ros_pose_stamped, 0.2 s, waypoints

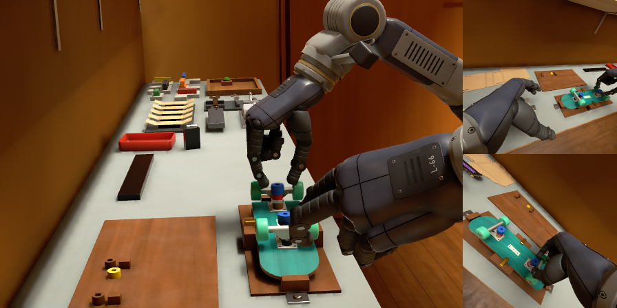R 496 -163 68, 0 1 -100, 95 32 0, 13, tips 15 27 124, 16 67 125, 6 44 71, -10 41 65, -22 39 59. L 406 152 120, 10 -70 -70, -99 -14 0, 91, tips 15 6 124, 24 -100 125, 6 -101 125, -10 -40 66, -21 -39 59. Base. Camera 459 704 331, 11 -96 -26, -99 -11 -3
right_pose: {position: {x: 0.4959, y: -0.1632, z: 0.0680}, orientation: {x: -0.583, y: -0.813, z: -0.003, w: 0.003}}
right_gripper: {position: 0.0135}
right_thumb: {thumb_x: 0.0146, thumb_y: 0.0268, thumb_z: 0.1240}
right_index: {index_x: 0.0156, index_y: 0.0668, index_z: 0.1253}
right_middle: {middle_x: 0.0063, middle_y: 0.0438, middle_z: 0.0714}
right_ring: {ring_x: -0.0099, ring_y: 0.0409, ring_z: 0.0649}
right_little: {little_x: -0.0216, little_y: 0.0394, little_z: 0.0589}
left_pose: {position: {x: 0.4061, y: 0.1517, z: 0.1205}, orientation: {x: 0.697, y: -0.605, z: 0.290, w: 0.254}}
left_gripper: {position: 0.0912}
left_thumb: {thumb_x: 0.0152, thumb_y: 0.0062, thumb_z: 0.1240}
left_index: {index_x: 0.0241, index_y: -0.0995, index_z: 0.1253}
left_middle: {middle_x: 0.0059, middle_y: -0.1005, middle_z: 0.1253}
left_ring: {ring_x: -0.0099, ring_y: -0.0403, ring_z: 0.0661}
left_little: {little_x: -0.0211, little_y: -0.0393, little_z: 0.0594}
base: {forward: 0.0000, left: 0.0000, turn_left: 0.000}

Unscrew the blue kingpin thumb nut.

right_pose: {position: {x: 0.4959, y: -0.1632, z: 0.0666}, orientation: {x: -0.875, y: -0.484, z: 0.001, w: 0.002}}
right_gripper: {position: 0.0134}
right_thumb: {thumb_x: 0.0152, thumb_y: 0.0267, thumb_z: 0.1241}
right_index: {index_x: 0.0155, index_y: 0.0665, index_z: 0.1252}
right_middle: {middle_x: 0.0063, middle_y: 0.0438, middle_z: 0.0730}
right_ring: {ring_x: -0.0099, ring_y: 0.0399, ring_z: 0.0659}
right_little: {little_x: -0.0215, little_y: 0.0397, little_z: 0.0591}
left_pose: {position: {x: 0.4063, y: 0.1513, z: 0.1207}, orientation: {x: 0.697, y: -0.605, z: 0.290, w: 0.254}}
left_gripper: {position: 0.0914}
left_thumb: {thumb_x: 0.0150, thumb_y: 0.0073, thumb_z: 0.1240}
left_middle: {middle_x: 0.0059, middle_y: -0.1012, middle_z: 0.1253}
left_ring: {ring_x: -0.0099, ring_y: -0.0403, ring_z: 0.0665}
left_little: {little_x: -0.0212, little_y: -0.0390, little_z: 0.0598}
base: {forward: 0.0004, left: 0.0008, turn_left: 0.000}
